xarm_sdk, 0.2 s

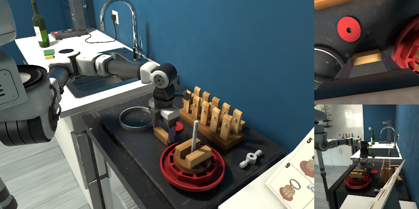R 623 -38 34, 0 0 -100, -10 -100 0, 79. Base. Camera 175 -510 568, 56 63 -54, 75 -67 0
arm.set_servo_cartesian([623.2, -38.3, 33.8, -179.9, -0.1, -5.6])
arm.set_gripper_position(609)
base.move(0.0, 0.0, 0.0)

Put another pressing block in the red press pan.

arm.set_servo_cartesian([627.8, -44.9, 63.8, -179.9, -0.1, -5.6])
arm.set_gripper_position(524)
base.move(-0.1, 0.2, 0.0)
